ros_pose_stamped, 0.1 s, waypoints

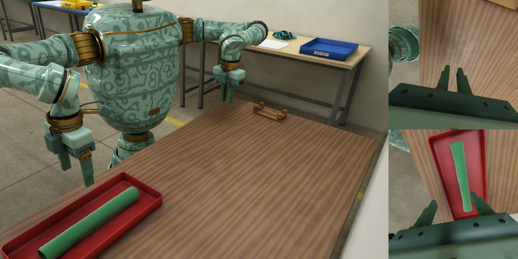R 483 -482 143, 0 0 -100, 99 12 0, 80. L 412 146 114, 0 0 -100, 100 9 0, 18. Base. Camera 1047 -684 571, -60 62 -50, 71 70 2
right_pose: {position: {x: 0.4832, y: -0.4816, z: 0.1431}, orientation: {x: 0.664, y: 0.748, z: 0.000, w: 0.003}}
right_gripper: {position: 0.0796}
left_pose: {position: {x: 0.4119, y: 0.1462, z: 0.1143}, orientation: {x: 0.674, y: 0.739, z: 0.000, w: 0.001}}
left_gripper: {position: 0.0177}
base: {forward: 0.0000, left: 0.0000, turn_left: 0.000}

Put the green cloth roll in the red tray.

finished: true
